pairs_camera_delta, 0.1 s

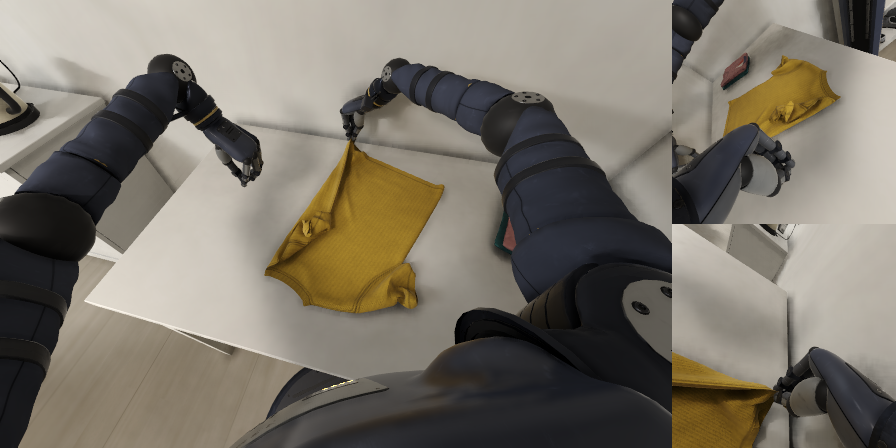R 49 -272 776, 0 58 82, -82 -46 33, 0, tips 15 40 125, 21 50 126, 4 47 125, -13 47 122, -28 49 110. L -217 -105 590, -13 55 83, -95 -31 5, 0, tips 13 -44 121, 23 -51 126, 3 -51 126, -13 -51 122, -27 -53 109. Base. Head -22 54. Camera 534, 0 -58 -81

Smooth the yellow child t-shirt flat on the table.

R: position x=-6 y=-1 z=+6 rotation rx=+0.1 ry=+0.0 rz=+0.1 thumb thumb_x=+7 thumb_y=+42 thumb_z=-25 index index_x=-3 index_y=-25 index_z=-13 middle middle_x=+2 middle_y=-12 middle_z=-7 ring ring_x=+0 ring_y=+0 ring_z=+0 little little_x=+0 little_y=+0 little_z=+0 | L: position x=-11 y=+0 z=+18 rotation rx=+0.5 ry=-1.4 rz=-0.2 thumb thumb_x=+1 thumb_y=-1 thumb_z=+1 index index_x=+0 index_y=+1 index_z=+1 middle middle_x=+0 middle_y=+0 middle_z=-1 ring ring_x=+0 ring_y=+0 ring_z=+0 little little_x=+0 little_y=+0 little_z=+0 | base forward=+0 left=+0 turn_left=+0.0 | head pan=+0.1 tilt=+0.0
